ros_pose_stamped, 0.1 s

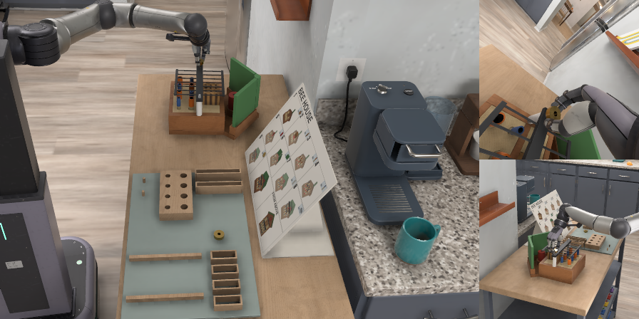R 266 -631 983, -2 -1 -100, 93 -37 -1, 20, tips 14 22 105, 20 55 106, 5 55 106, -8 36 46. Base. Camera -1289 -402 1897, 74 -19 -65, -19 -98 6
pose: {position: {x: 0.2663, y: -0.6308, z: 0.9835}, orientation: {x: 0.828, y: 0.560, z: -0.010, w: 0.001}}
gripper: {position: 0.0202}
thumb: {thumb_x: 0.0135, thumb_y: 0.0222, thumb_z: 0.1046}
index: {index_x: 0.0201, index_y: 0.0548, index_z: 0.1056}
middle: {middle_x: 0.0054, middle_y: 0.0551, middle_z: 0.1056}
ring: {ring_x: -0.0083, ring_y: 0.0358, ring_z: 0.0465}
base: {forward: 0.0000, left: 0.0000, turn_left: 0.000}

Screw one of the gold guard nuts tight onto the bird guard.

pose: {position: {x: 0.2658, y: -0.6307, z: 0.9857}, orientation: {x: 0.828, y: 0.560, z: -0.011, w: 0.001}}
gripper: {position: 0.0056}
thumb: {thumb_x: 0.0138, thumb_y: 0.0333, thumb_z: 0.1018}
index: {index_x: 0.0189, index_y: 0.0494, index_z: 0.1042}
middle: {middle_x: 0.0052, middle_y: 0.0486, middle_z: 0.1033}
ring: {ring_x: -0.0083, ring_y: 0.0358, ring_z: 0.0464}
base: {forward: -0.0002, left: -0.0002, turn_left: 0.000}
